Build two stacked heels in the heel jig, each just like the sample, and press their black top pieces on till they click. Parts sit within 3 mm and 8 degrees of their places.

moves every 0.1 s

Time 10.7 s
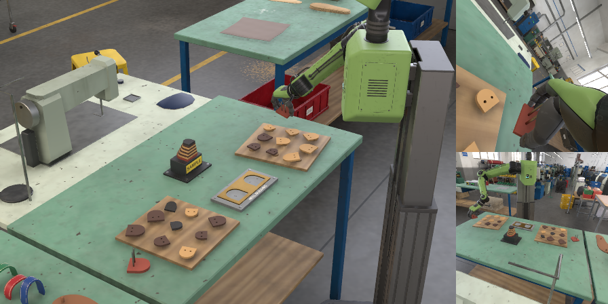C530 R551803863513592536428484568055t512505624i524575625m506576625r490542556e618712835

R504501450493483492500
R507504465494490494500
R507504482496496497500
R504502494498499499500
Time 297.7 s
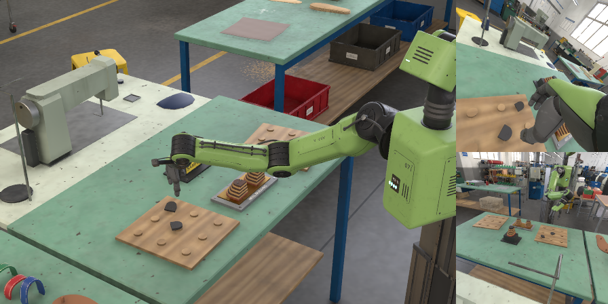C530 R456781686500600504476496597049t515514625i524579625m506579626r490540566e535747668

R500520499e500521500
R500521499e500522500
R500521500e500522500
R500521500e500521500
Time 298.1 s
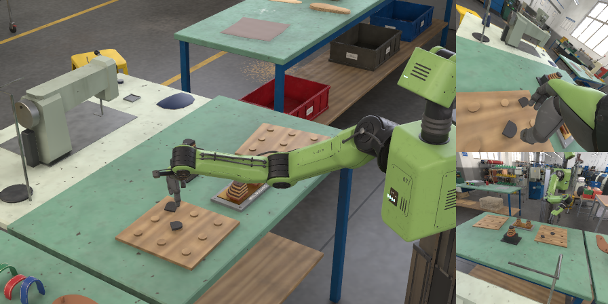C530 R456790686500600504476496597049t515514625i524579625m506579626r490540566e535757668

R500519500e500520500
R500518500e500520500
R500515500e499519501
R501510500e499514501
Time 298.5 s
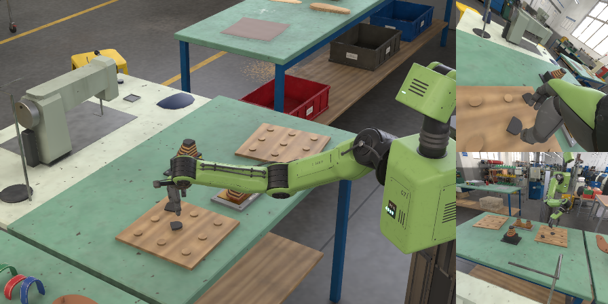C530 R456798686500600504476496597049t515514625i524579625m506579626r490540566e535765668

R501504500
hold
hold
R500501499
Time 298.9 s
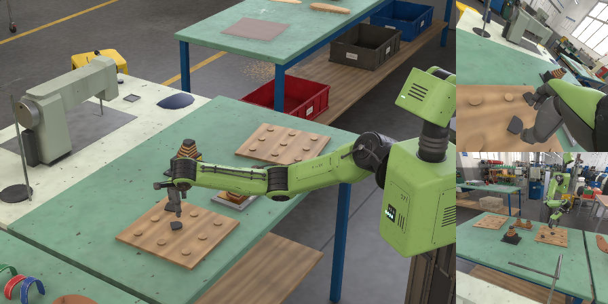C530 R456799686500600504476496597049t515514625i524579625m506579626r490540566e534767668

hold
R500503500
R499516501
R499529502499500499500
